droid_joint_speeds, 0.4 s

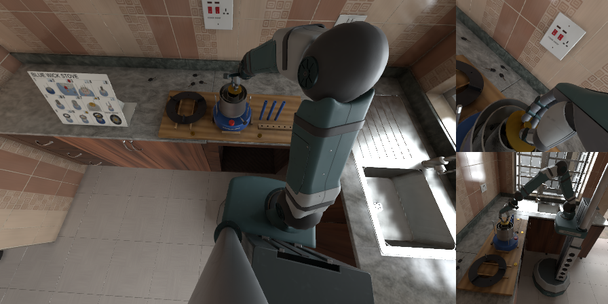R joints -25 24 107 11 11, 575 269 272, -4 11 -99, 96 28 0, 8, tips 15 34 124, 24 57 125, 6 57 125. Torso joints 784. Base. Head 12 67. Camera -3 186 831, 38 8 -92, 20 -98 0

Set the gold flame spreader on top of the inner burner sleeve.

[-0.02, 0.05, -0.02, -0.03, 0.00, 1.00, 0.000, 0.000, 0.000, 0.000, 0.000, 0.000, 0.000, 0.000, 0.000, 0.000, 0.000, 0.000, 0.000, 0.00, 0.00]
